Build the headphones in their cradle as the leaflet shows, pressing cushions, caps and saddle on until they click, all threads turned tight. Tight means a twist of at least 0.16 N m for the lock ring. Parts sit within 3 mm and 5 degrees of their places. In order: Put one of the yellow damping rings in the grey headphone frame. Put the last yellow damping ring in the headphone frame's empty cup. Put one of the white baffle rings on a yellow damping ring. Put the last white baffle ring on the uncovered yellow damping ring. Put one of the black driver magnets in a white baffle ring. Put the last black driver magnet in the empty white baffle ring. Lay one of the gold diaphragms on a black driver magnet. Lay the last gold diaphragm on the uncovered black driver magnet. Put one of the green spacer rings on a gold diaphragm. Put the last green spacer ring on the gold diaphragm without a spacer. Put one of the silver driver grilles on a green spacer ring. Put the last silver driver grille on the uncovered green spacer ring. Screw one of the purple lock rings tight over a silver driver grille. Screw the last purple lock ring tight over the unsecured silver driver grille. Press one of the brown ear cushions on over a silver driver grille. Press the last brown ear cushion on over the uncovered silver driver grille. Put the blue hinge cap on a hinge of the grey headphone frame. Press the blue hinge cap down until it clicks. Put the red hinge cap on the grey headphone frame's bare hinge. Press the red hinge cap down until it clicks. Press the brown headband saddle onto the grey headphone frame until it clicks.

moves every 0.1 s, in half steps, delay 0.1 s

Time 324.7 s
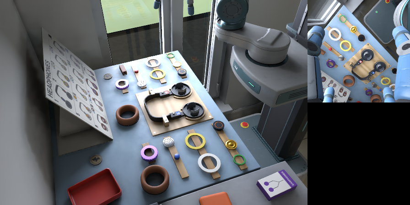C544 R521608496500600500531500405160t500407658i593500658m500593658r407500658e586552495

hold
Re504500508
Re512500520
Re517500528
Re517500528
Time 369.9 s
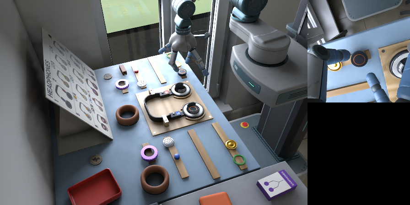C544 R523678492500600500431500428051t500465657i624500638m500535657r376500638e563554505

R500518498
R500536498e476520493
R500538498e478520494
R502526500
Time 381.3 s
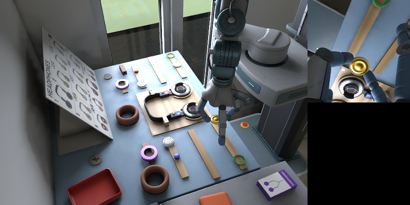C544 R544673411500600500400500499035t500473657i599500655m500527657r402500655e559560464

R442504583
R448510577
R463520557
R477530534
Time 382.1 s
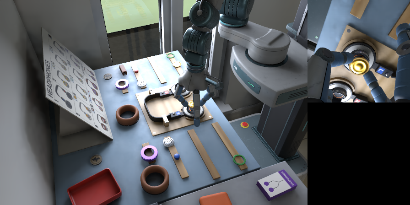C544 R530678433500600500400500498035t500473657i599500656m500527657r402500655e555559475

hold
R498510500
R498518502
R498522502
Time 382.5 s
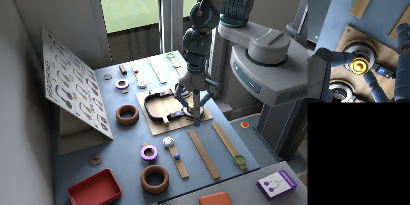C544 R529679433500600500400500498035t500473657i599500656m500527657r402500655e555560474

R500520500t500504498m500492497
R500512500t500502499m500497499
Rt500499500m500501500
Rt500497500m500504500
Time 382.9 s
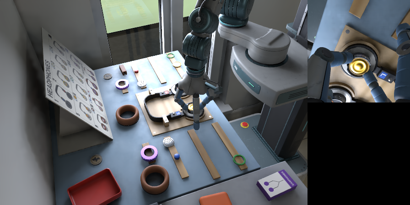C544 R529682434500600500400500498036t500472657i599500656m500527657r402500655e554561472

Rt500496500m500505500
hold
hold
Rt500499500
hold
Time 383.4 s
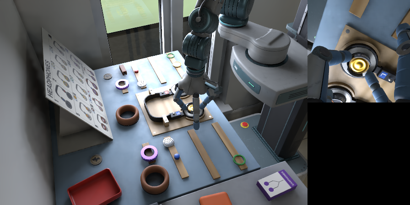C544 R529682434500600500400500498045t500468657i599500656m500532657r402500655e554561472

hold
R500476500
R500454504
R498452520i511500493r488500494
R493464542t500497500i514500491m500503500r482500489
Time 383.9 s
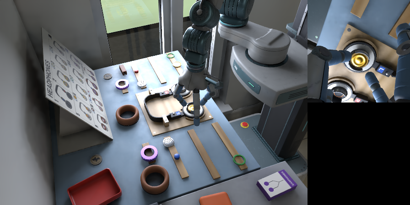C544 R529676434500600500400500498046t500468657i600500655m500532657r402500655e556559475

R488480570i515500491r483500489
R488494594i515500489r486500490
R488500604i511500491r491500493
R486500606500498498500i508500493r493500495
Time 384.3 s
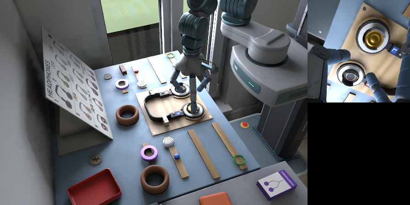C544 R527673450500600500400500498051t500465657i618500644m500535657r382500643e559555486

R486500606r495500496e523498555
R486500606
R486500608
R484500606
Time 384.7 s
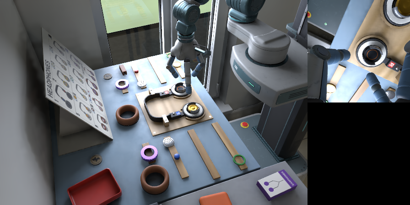C544 R524673473501600499400501497051t500465657i623500639m500535657r376500638e564554497

R486500606502500500500
R486500606
R486504604
R486510596
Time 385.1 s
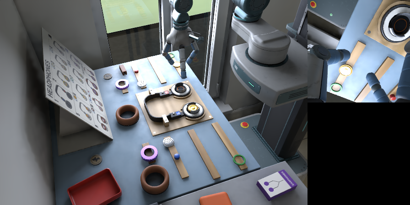C544 R521673495501600499400501496051t500465657i624500639m500535657r376500638e567554506

R490522568
R495530540
R498524516
hold
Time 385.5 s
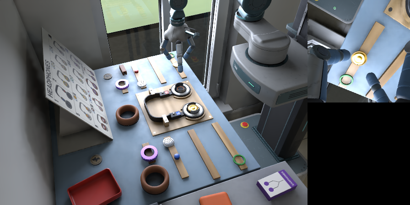C544 R519678508501600500400501497051t500465657i624500639m500535657r376500638e564556511

R500500500
hold
hold
R498522498
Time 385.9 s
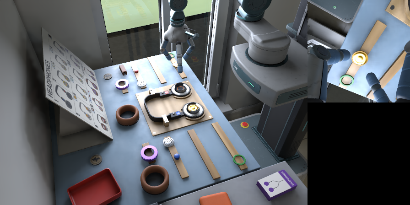C544 R519678508500600500400500497051t500465657i624500639m500535657r376500638e563556512

R496544496e470524497
R498548498e468524497
R502534500
R500516500
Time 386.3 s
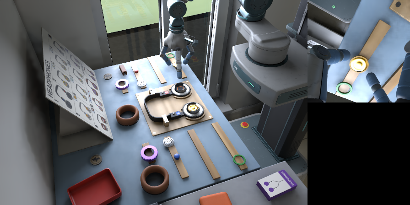C544 R519686508501600500400501497051t500465657i624500639m500535657r376500638e558560511

hold
hold
Rt500506500m500494500
Rt500512500m500488500
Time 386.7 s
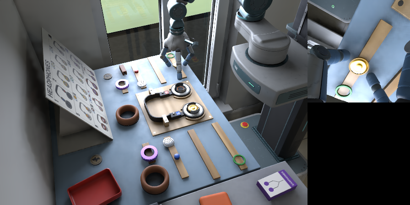C544 R519687508500600500400500497051t500465657i624500639m500535657r376500638e556561511

Rt500506500m500494500
Rt500504499i499500501m500494498r501500501
Rt500505497i495500504m500490496r505500505
Ri493500506r507500506
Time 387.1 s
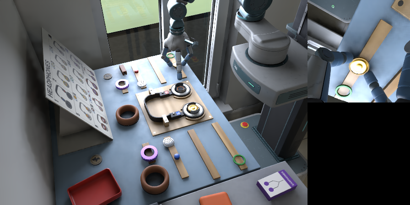C544 R519687508500600500400500497037t500472657i623500639m500528657r376500639e556561511

Rt500506498i493500506r507500506
Ri493500505r507500505
Ri493500505r507500505
Ri493500505r507500505
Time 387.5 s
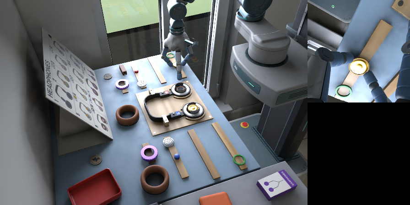C544 R519687508500600500400500497035t500473657i615500646m500527657r385500646e556561511

Ri493500505r507500505
Ri493500505r507500505
R500486498r507500504
R500460498i498500501r503500502
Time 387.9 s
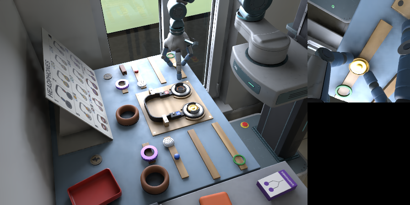C544 R519687508501600500400501497035t500473657i607500652m500527657r393500651e556561511

R500440488i502500499
R501434470r502500501
R499448440i500500499r501500500
R500472410i501500499
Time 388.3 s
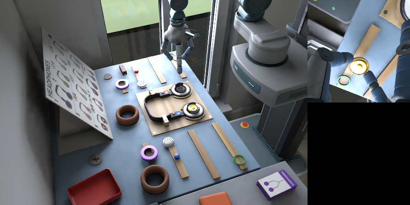C544 R519675503500600500400500497035t500473657i607500651m500527657r396500653e564556510

R502492390i500500499r502500501
R503500384500500500500i496500502r504500502
R505502386i494500503
R502504388i493500504
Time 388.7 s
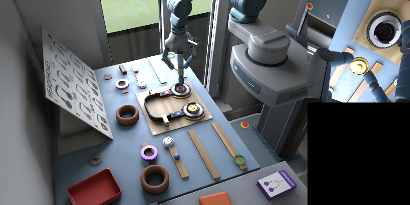C544 R519673481500600501400500497035t500473657i605500652m500527657r399500654e564554502

R502514404498502500500i494500503r502500501e475512453
R501528434e473520459
R503528468
R500516488
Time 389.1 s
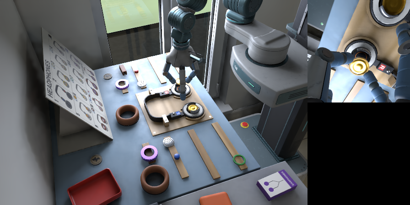C544 R520677463500600500400500498035t500473657i599500655m500527657r401500655e558557492

hold
hold
hold
hold
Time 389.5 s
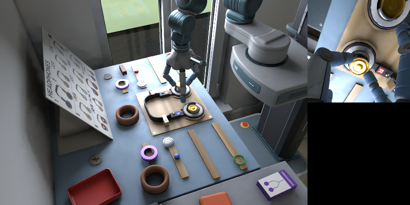C544 R520678463500600500400500498035t500473657i598500655m500527657r401500655e557557491

R498508502
R498518502
R498522502
R500520500t500504499m500493498r501500500
Rt500501499m500498499
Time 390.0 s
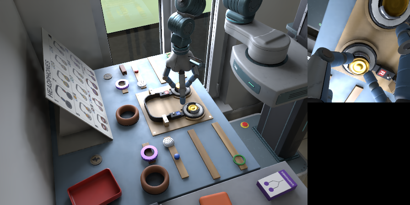C544 R519681463500600500400500498035t500473657i598500655m500527657r401500655e555559489

Rt500499500m500502500r499500500
R500500500t500497500m500504500r499500500
Rt500497500
hold
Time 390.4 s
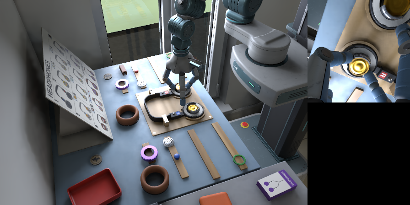C544 R520682463500600500400500498039t500471657i598500655m500529657r401500655e554559489

Ri505500498m500502500r496500498
hold
Ri504500498r496500498
Rt500499500i506500496r493500496
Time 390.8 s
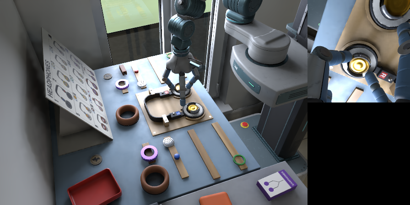C544 R520682463500600500400500498044t500469657i602500654m500532657r398500654e554559489

hold
Ri510500493r490500493
Ri512500492r490500493
Ri512500491r489500492
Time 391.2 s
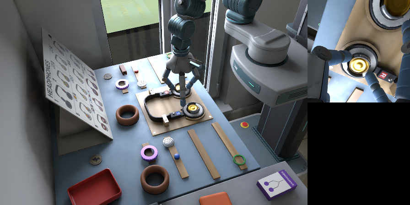C544 R520682463500600500400500498045t500468657i608500650m500532657r391500650e554559489

R500486500i509500493r490500492
R500462498i507500494r492500493
R506450486
R517458466i503500497
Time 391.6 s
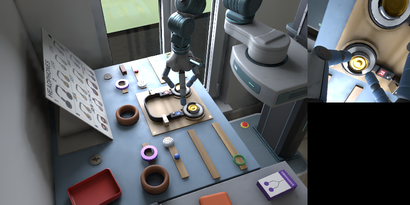C544 R520679463500600500400500498045t500468657i620500641m500532657r379500641e556558490

R529476439t500497500m500502500
R540490415i501500499r499500499
R548498401t500498500m500502500
R550500395500498500500
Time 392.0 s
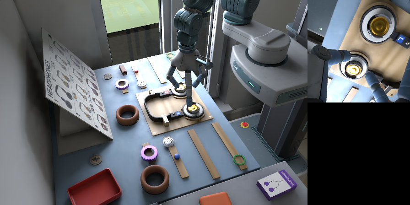C544 R525673451500600500400500498049t500466657i623500638m500533657r377500638e559555488

R550500395
R550500397e501516440
R550500397e501518438
R550500397e499518434
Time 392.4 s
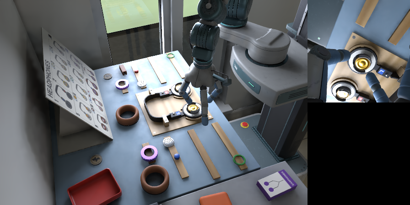C544 R536673429500600500400500498050t500465657i624500638m500534657r376500638e559557475

R550500395e502520432
R550500395500498500500e506524430
R552500397e506524426
R550500397
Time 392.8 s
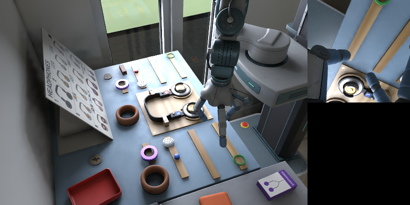C544 R547673407500600501400500497050t500465657i624500638m500534657r376500638e560561461

R548502397
R548504399
R540514417
R527530445498498500500
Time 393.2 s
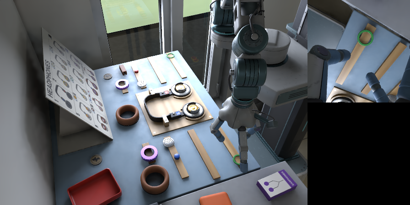C544 R557673386500600501400500497050t500465657i624500638m500534657r376500638e561567444

R515530472
R504516490
hold
hold
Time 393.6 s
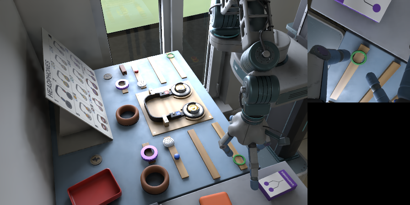C544 R561678378500600501400500496050t500465657i624500638m500534657r376500638e562571436

R500500500
R500504500
R500520502
R500536502
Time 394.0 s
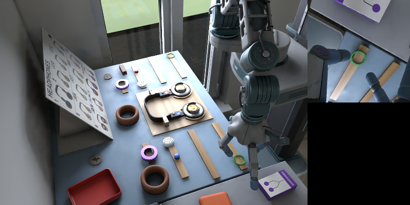C544 R561678378500600500400500496050t500465657i624500638m500534657r376500638e562571436

R500538502
R500528502
R500514502
R500504500
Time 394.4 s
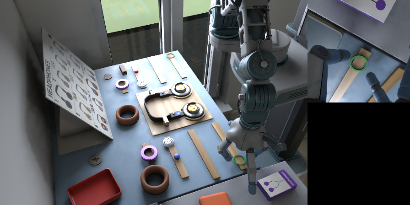C544 R561685378500600500400500496050t500465657i624500638m500534657r376500638e562574433

hold
Rt500511500m500488500
hold
Rt500512500m500488500
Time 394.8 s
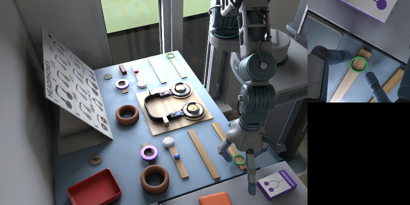C544 R561686378500600500400500496040t500471657i624500638m500529658r376500638e562574433

Rt500502499m500496498r500500501
Rt500504498i498500502m500493497r504500503
Ri497500503m500493496r507500506
Rt500505499i496500504m500493498
